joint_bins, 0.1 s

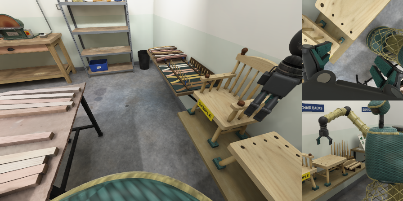R joints 138 32 61 115 127 76 -13, 598 -51 476, 0 0 -100, -98 18 0, 112. Torso joints 545. Base. Head 41 41. Camera 114 54 782, 57 49 -66, 65 -76 0

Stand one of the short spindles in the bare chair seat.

128 128 128 128 128 128 128 255 128 128 128 117 128 128
